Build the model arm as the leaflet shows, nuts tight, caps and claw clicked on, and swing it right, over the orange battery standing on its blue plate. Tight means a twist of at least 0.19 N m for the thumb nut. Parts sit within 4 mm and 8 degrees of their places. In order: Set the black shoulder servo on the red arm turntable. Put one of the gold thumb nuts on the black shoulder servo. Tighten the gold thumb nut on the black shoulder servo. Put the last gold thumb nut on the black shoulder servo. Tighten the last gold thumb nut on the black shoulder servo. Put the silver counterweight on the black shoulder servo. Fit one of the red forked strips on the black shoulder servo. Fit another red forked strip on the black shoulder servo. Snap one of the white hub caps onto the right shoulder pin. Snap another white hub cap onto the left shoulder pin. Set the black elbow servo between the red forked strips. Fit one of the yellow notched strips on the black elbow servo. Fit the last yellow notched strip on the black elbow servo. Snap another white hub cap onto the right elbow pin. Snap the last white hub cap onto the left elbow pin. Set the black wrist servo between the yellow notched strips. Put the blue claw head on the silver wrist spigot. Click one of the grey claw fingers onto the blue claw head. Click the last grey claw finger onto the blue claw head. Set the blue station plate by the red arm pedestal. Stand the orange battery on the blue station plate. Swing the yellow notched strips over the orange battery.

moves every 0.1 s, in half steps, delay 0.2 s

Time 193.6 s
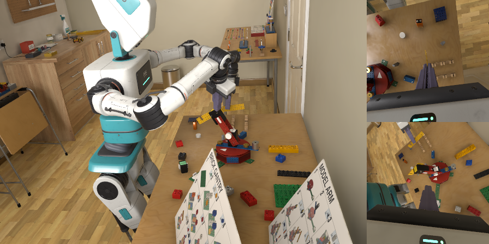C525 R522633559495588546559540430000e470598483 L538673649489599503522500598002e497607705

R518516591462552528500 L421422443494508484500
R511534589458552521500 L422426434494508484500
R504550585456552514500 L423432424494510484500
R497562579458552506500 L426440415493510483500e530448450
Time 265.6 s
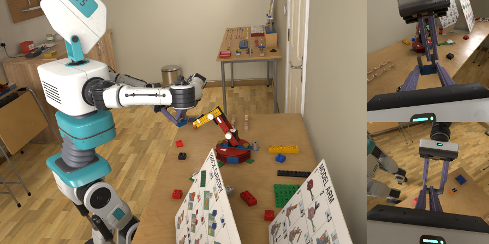C525 R477673628458579544576503565010e490607526 L482680631559544433425501434053e374630704

R498526499
R499528498
R499526498
R501498498498500499500 L500498500500500500500
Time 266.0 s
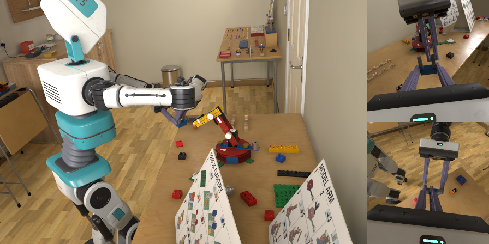C525 R477674629458579545575503566010e491607526 L481681631559545433425501434053e374631704

hold
hold
hold
hold
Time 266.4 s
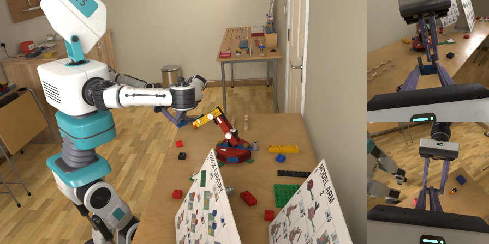C525 R477674629458579545575503566010e490607526 L482680631559545433425500434053e375630704

hold
R501498496496500499500
R501494496
R503492497
R502492499
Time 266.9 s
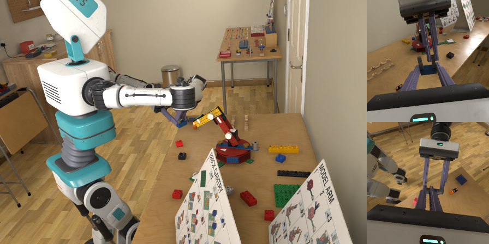C525 R477674629458579544575503566010e491607526 L481680631559544433425500434053e374631704

R502490499
R502488499
R502488499500500500500
hold
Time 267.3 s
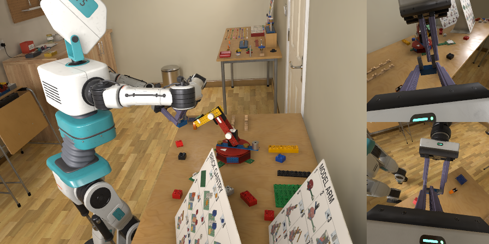C525 R477673628458580544575503566010e491607526 L482680631559543432425500434053e374631704

hold
R501498498
R500502500500500500510
R502502499
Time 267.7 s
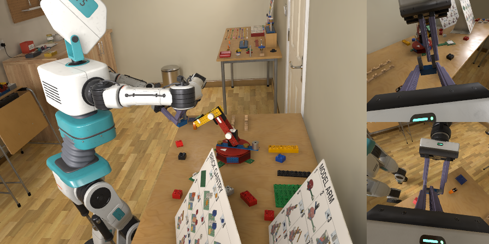C525 R477673628459580544575503566010e490607526 L482679630560543432425500434053e374631704

R502500499
hold
hold
hold
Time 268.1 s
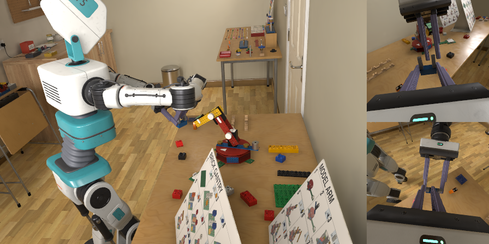C525 R477673628459580544575503566020e490607526 L481681631559545433425501434053e374631704

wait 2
R507486492 L500500500500500500490
R517470484500502500500
R531460488497508497500
R539460501493516496500 L499500498501502498500
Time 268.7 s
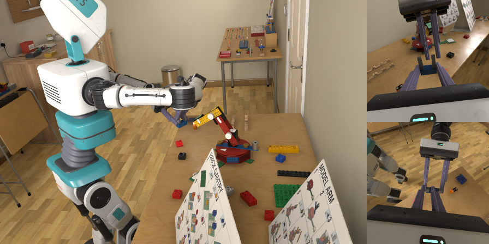C525 R478672627459580544575503566020e490607525 L481681631559545433425501434053e374630704

R548464529490526493500 L497502491509508492500
R553470558486534490500 L496502480519516487500
R555482581483542488500e516460584 L493500469532526478500
R552500597479550487500e513456608 L489498461542534473500
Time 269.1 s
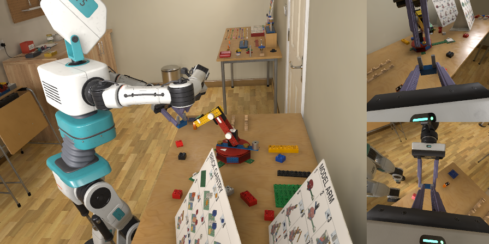C525 R486664628467583545583503555020e490603525 L481681630559545433423505436053e374631704

R546520604478552489500e505464627 L487498459548542466500
R540536602478550491500 L489500459551546461500
R533546590479546494500 L493502462552546459500
R525548575483540495500 L495502467552546459500
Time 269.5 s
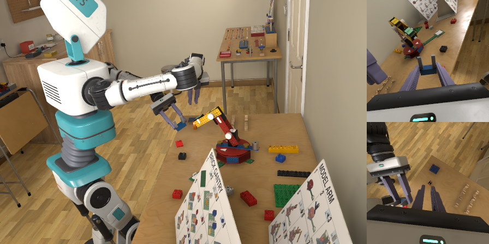C525 R498663649489592539597502523020e493595549 L479681622552553433415537463053e380625702

R522540553489530497500 L499502470552546459500e535458481
R519528535492522498500 L502504473554546460500e536452478
R512516516496512499500 L507502477552546459500e538454472
L508502480552546459500e534452471
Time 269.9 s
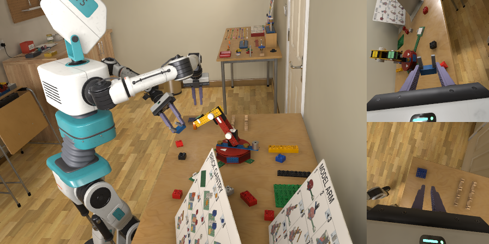C525 R504672665501596527600501493020e489595574 L478681614548563439428568515053e387617698

L512502481553544457500
L516500482553544456500
L520498483553542457500
L524494484553540457500
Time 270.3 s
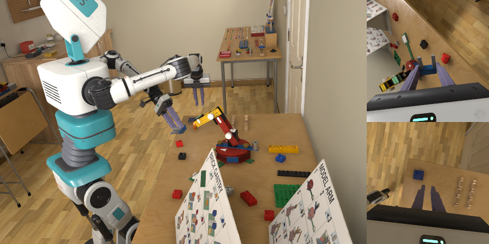C525 R506674667503597525599500488020e488596578 L480682610550570449466570563053e395607692

L526490483553540456500
L527484481551538455500e518498474
L530478478546534458500e519494470
L532474478543530463500
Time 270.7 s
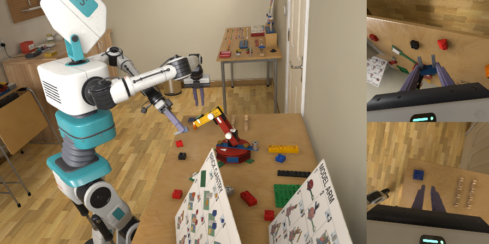C525 R505674667503597525599500488020e488596578 L484681606559570461512541591053e400602685

L533472481532520472500
L531474482520512481500
L518482489
hold
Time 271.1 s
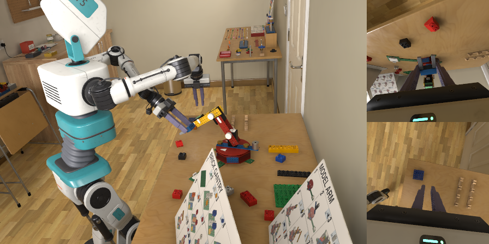C525 R505674667503597525599500488020e488596578 L491676601570563467539504592053e404600678

hold
hold
L500500500500500500500
hold
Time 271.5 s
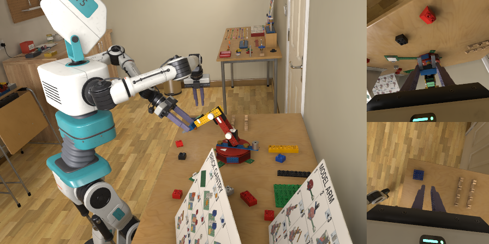C525 R505674667503597525599500488020e488596578 L493673599572562468541499591053e405599676

hold
L500500500499502502500
L501498498
L505496497
L507494498
L507494496
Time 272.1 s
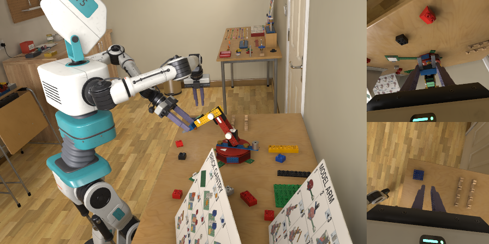C525 R505674667503597525599500488020e488596578 L494673599571562467542500591053e405598676

L507494496
L509492497
L509492497
L510494495
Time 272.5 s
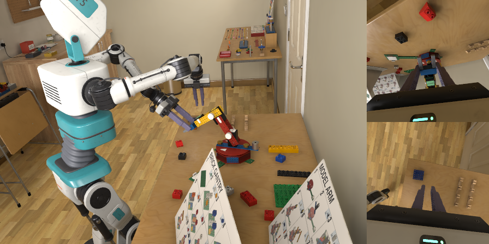C525 R505674667503597525599500488020e488596578 L495672599571562467542499591053e406597674

L512492495
L514490494
L517488493
L519488491
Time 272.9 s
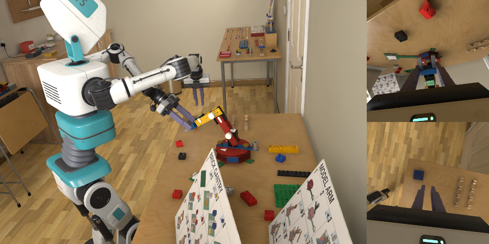C525 R505674667503597525599500488020e488596578 L496671598570563467542500591053e406595673

L519488491499500498500
hold
hold
hold
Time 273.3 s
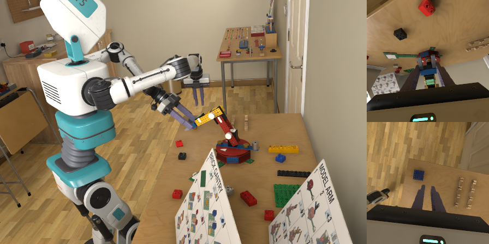C525 R505674667503597525599500488020e488596578 L497670598570564468542500591053e407594671

L509498497e501500498
L504502499
L498504501
L493506502
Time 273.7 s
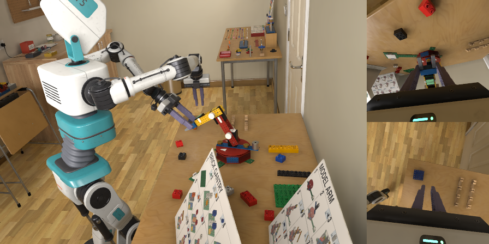C525 R505674667503597525599500488020e488596578 L497670598570563467542500591053e407594671

L491508503
L488508505
hold
hold
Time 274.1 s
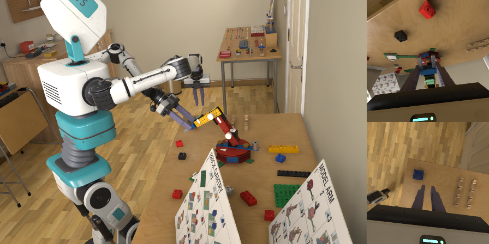C525 R506674667503597525599500488020e488596578 L496672598571562467542500591053e406596673

L496504501
L500502500501500502510
L500502500
L500500500
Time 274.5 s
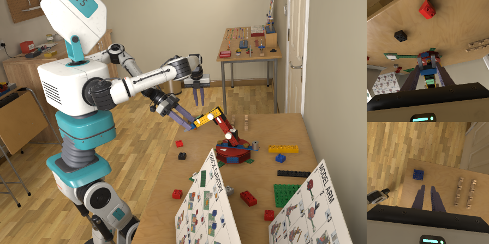C525 R506674667503597525599500488020e488596578 L496671598571562467542500591053e406597674

hold
hold
hold
hold
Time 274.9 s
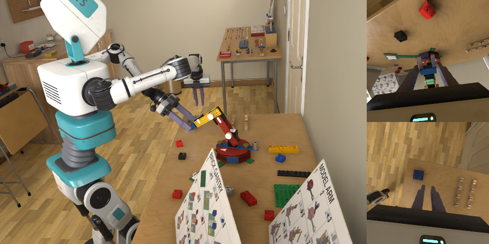C525 R505674667503597525599500488020e488596578 L496672598571562467542500591063e406596673

hold
L491480503
R499502502 L481460509500500500497
R491512510 L465442519501500504500
R479528521500500500540 L448428526502498507500e461408518
R467544534500500500540 L433422536503498509500e444392519
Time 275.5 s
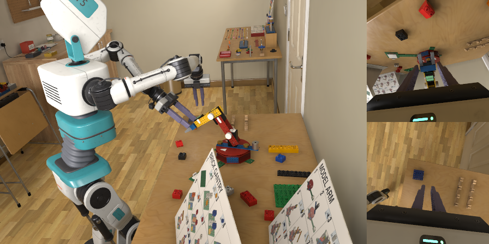C525 R506674667503597525599500488020e488597578 L494667599571563467542499591063e405592675

R460554542500500500540 L421422541503498511500e430390518
R460562542500500500540 L413424545503498511500
R468564538501500498523 L411426546505498512500
R480556525 L410428548504498514500
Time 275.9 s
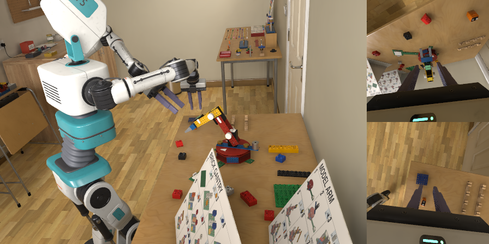C525 R499683674502597525599501488046e485601585 L480650607568567470541500591060e393571680

R492544514 L410428548504498514500
R498524506 L410430548505498512500
R499508502 L410432548505498512500
R502500501 L415438545503498511500
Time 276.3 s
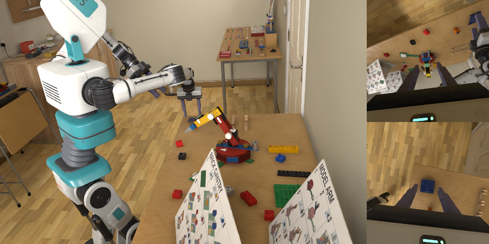C525 R494696680503597524599500488069e481608592 L460634618562573473539501592060e371554686

L426444538503500511500e417510533
L443456531
L460468521502500507500
L479484513
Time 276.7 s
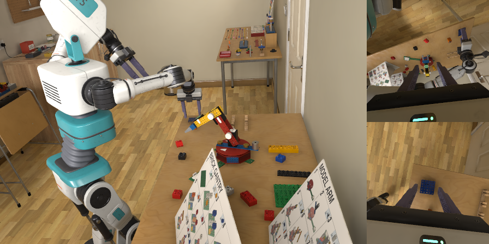C525 R494697680503597525599500488069e480609593 L442620628557578476537501593060e350554695

L495494503
L500500500
hold
R500502500
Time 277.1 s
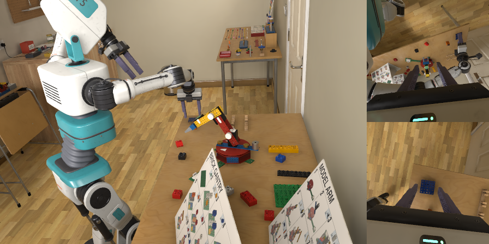C525 R494697680503597525599500488069e481609593 L436615631555580477537501593060e344555697

R499512502502500501500
R498524506
R499526504
R499524504
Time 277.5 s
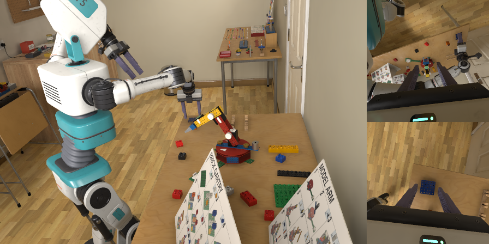C525 R494698681503597525599500488069e481610592 L436615631555580477537501593060e344555697

R501514502
hold
R500500500
hold
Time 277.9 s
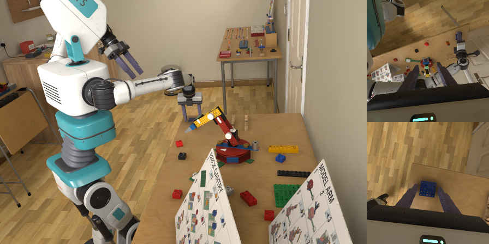C525 R494702681503597526599500488069e479613594 L436615631555580477537501593060e344555697

R500500500500500500460
R500500500500500500460
R500500500500500500460
hold
R500500500500500500460
R500500500500500500490
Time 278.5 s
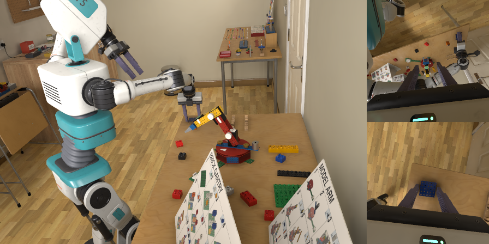C525 R494702681503597526599500488052e479613594 L436615631555580477537501593060e344555697

R498496499500500500490
R497480497500498500490
R497460491500496500500
R486444471500492500500
R474434448500488500500
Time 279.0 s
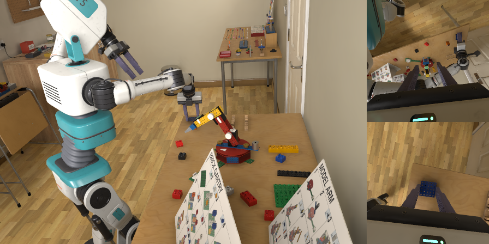C525 R494701681503597526599500488051e480612593 L436615631555580477537501593060e344555697

R468428427499486502500e536432423
R463426414498484501500
R462428405498484501500
R464434399497486503500
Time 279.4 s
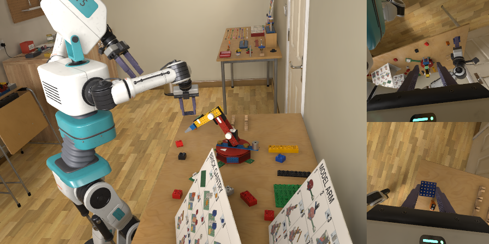C525 R489687671502596527600499496051e487600581 L436615631555580477537501593060e344555697

R467438396497486503500
R470442393498484501500
R473448389498482501500
R476454386498484501500
